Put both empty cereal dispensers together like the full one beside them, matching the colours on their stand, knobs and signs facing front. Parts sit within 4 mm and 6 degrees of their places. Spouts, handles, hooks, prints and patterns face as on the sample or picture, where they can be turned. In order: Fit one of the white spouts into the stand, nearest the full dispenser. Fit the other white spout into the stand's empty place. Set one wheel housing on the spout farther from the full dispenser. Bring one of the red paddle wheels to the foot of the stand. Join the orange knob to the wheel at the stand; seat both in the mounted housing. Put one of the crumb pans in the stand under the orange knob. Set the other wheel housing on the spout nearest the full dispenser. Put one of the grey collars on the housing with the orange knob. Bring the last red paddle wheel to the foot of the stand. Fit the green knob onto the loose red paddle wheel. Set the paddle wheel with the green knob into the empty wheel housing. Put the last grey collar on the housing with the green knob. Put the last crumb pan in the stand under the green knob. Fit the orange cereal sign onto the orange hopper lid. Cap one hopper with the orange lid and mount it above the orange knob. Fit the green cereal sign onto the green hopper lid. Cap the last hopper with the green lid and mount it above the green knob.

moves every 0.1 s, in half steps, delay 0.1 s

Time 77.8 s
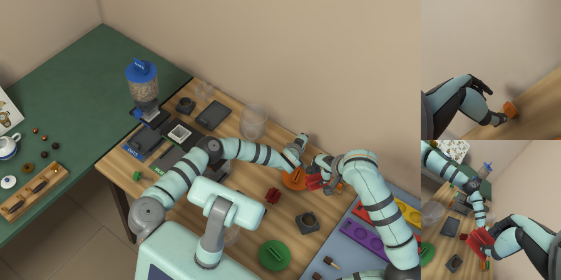C553 R574761411500600500460500592010t514527604i518550605m504549606e615762342 L588850503520588542462547420030t513490605i513431605m505463563e499797458

L507544523
L507542523
L505534518
L504526512
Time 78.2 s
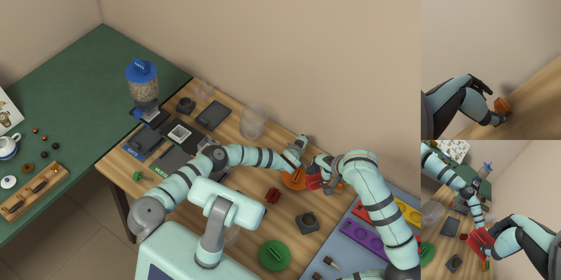C553 R575761412499600499460500592010t514527604i518550605m504549606e615762342 L590859508520589542462546420030t513490605i513431605m505463563e504806453

L500512504
hold
Lt500495500i500505500
hold
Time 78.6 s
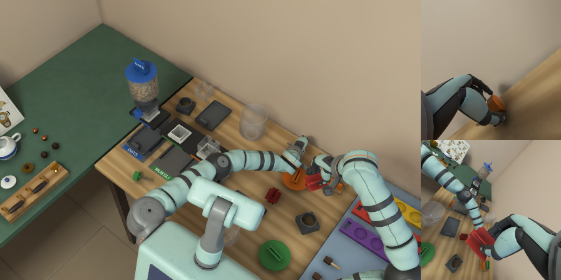C553 R574761411500600500460500592010t514527604i518550605m504549606e615762342 L591861509520588542462547420028t513488604i513432605m505463563e505808451

Li500505500
Lt500496500i500505500
Lt500497500i500505500
Lt500497500i500505500
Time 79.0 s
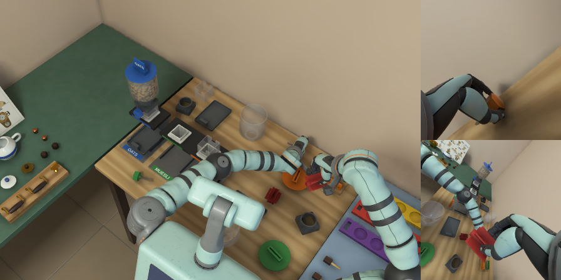C553 R575761411499600499460500592010t514527604i518550605m504549606e615762342 L591862509520588542462547420020t513483605i512438606m505463563e505808451

hold
Lt501490498i502511498m500500498
Lt501482495i502519495m500500497
Lt502481495i503520494
Lt502480494i503521493m500500497
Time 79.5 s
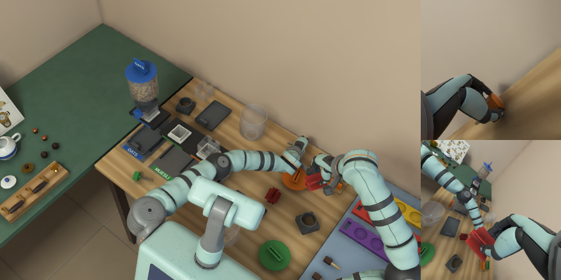C553 R575761411499600499460500592010t514527604i518550605m504549606e615762342 L591862509520588542462547420017t513481604i513439605m505463560e505808451

Li503521494m500500497
Lt502480494
Lm500500497
hold
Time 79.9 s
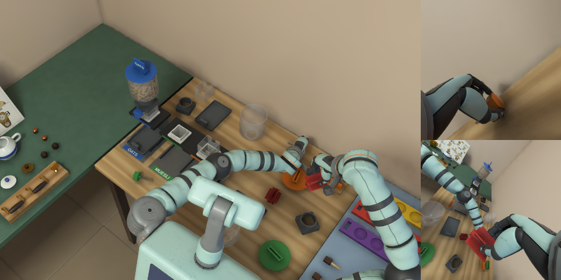C553 R575761411499600500460500592010t514527604i518550605m504549606e615762342 L591862509520588542462547420017t513481604i514440605m505463557e505808451

Rt501517494i499486494 L495482498
L494458496m500500498
L489434492e486454521
L485418483e480440526
